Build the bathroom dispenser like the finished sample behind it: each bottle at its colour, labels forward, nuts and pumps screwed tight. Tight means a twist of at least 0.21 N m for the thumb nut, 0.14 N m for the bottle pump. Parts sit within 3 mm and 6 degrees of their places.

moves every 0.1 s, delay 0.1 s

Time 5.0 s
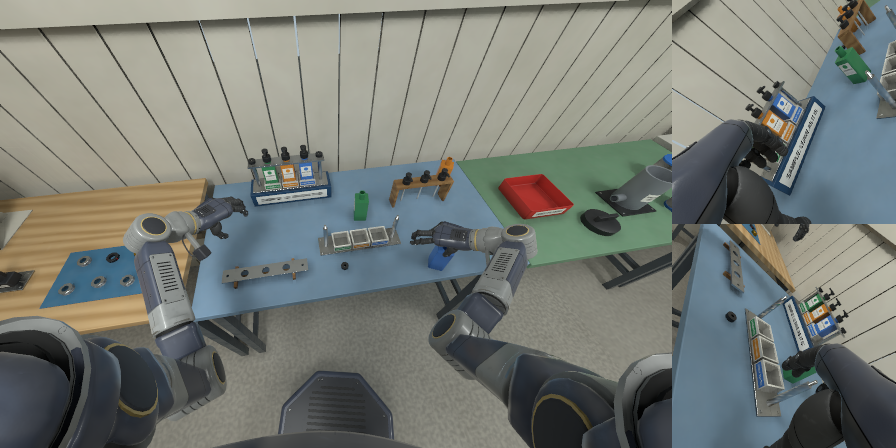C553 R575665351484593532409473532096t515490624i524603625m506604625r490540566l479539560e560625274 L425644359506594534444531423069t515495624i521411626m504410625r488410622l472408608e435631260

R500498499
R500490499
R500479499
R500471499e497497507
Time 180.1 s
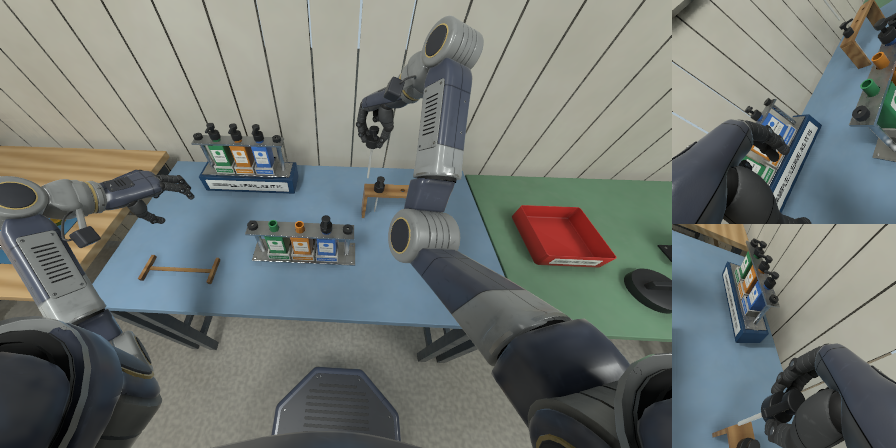C553 R521586379500600501429499571024t515526624i524564626m506565625r490543556l478542551e538587308 L404609347510594533434531431070t515496624i524411626m506411625r490460566l479461560e406618263

R457500473
R458500471
R460502471e476510484
R461504470
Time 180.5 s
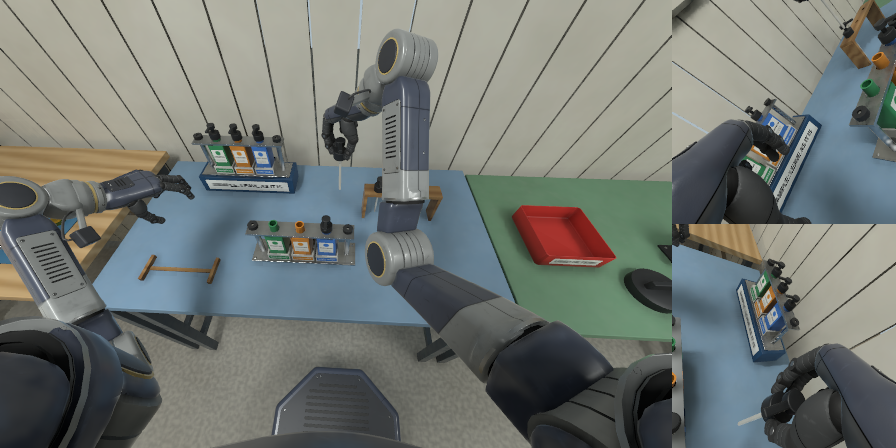C553 R501587367500600501429499571024t515526624i524564626m506565625r490543556l478542551e528592302 L404609347510594533434531431070t515496624i524411626m506411625r490460566l479461560e407618263

R461509469
R463512469
R469513472
R475513477
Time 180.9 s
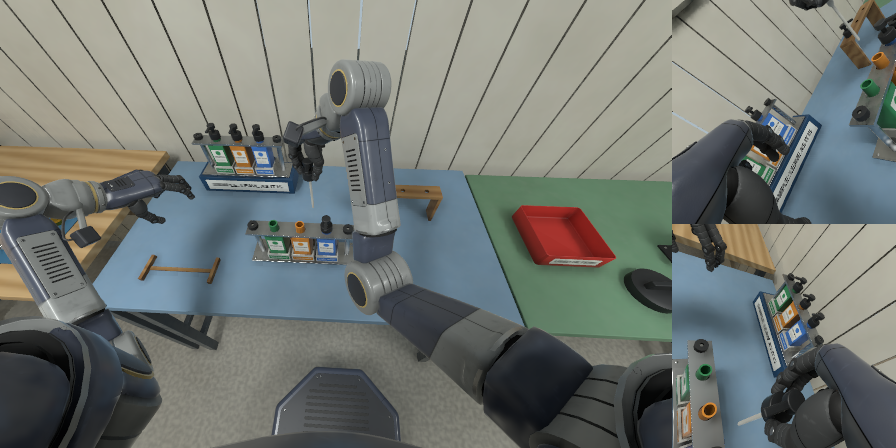C553 R483592353500600501429499571024t515526624i524564626m506565625r490543556l478542551e518600291 L404609347510594533434531431070t515496624i524411626m506411625r490460566l479461560e407618263

R482511483
R489507488
R495502494
hold
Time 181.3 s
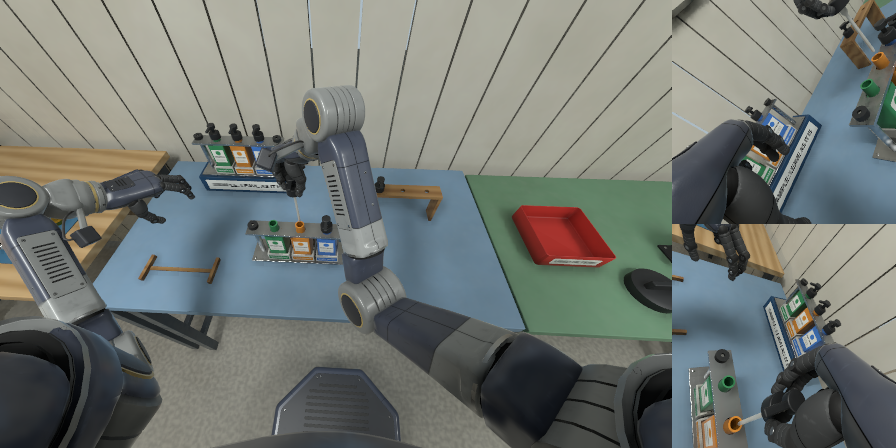C553 R476595348500600501429499571024t515526624i524564626m506565625r490543556l478542551e516603287 L404609347510594533434531431070t515496624i524411626m506411625r490460566l479461560e407618263

R501499499
hold
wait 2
R502506499500501500500
R502513499501503501500
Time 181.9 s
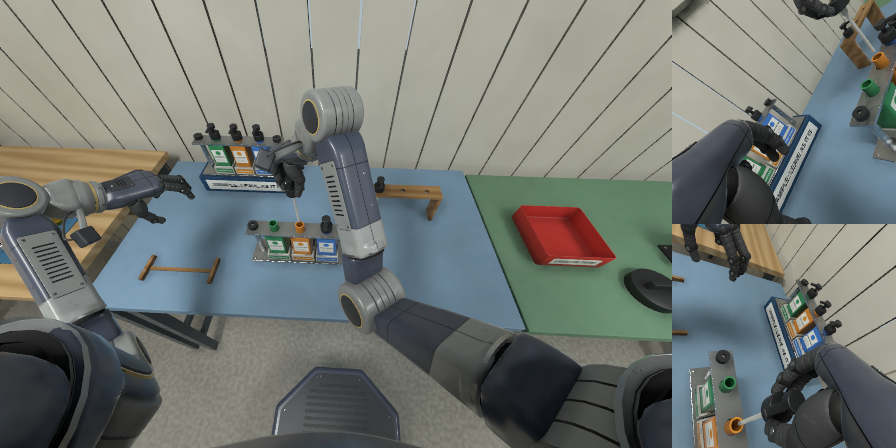C553 R476596348500600500430499571024t515526624i524564626m506565625r490543556l478542551e516603287 L404609347510594533434531431070t515496624i524411626m506411625r490460566l479461560e407618263

R502519499
R501525498
R501533499
R501539499
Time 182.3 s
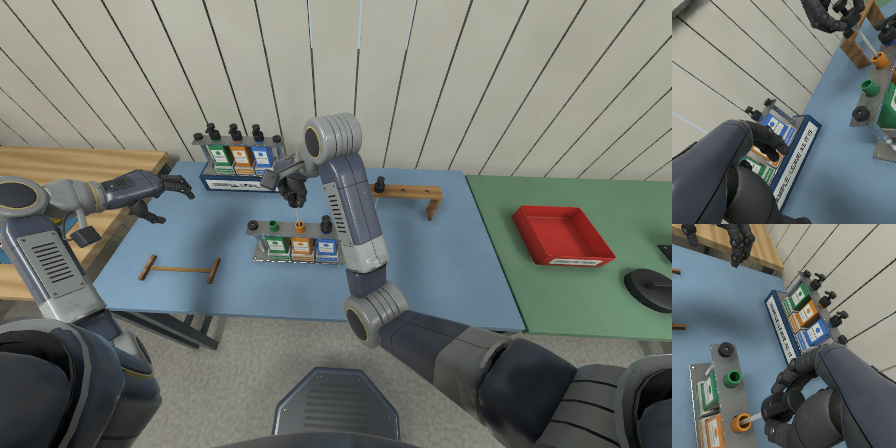C553 R476606348499600501431498573024t515526624i524564626m506565625r490543556l478542551e519609283 L404609347510594533434531431070t515496624i524411626m506411625r490460566l479461560e407618263

R501539499
R501533498
R501523499
R501514499
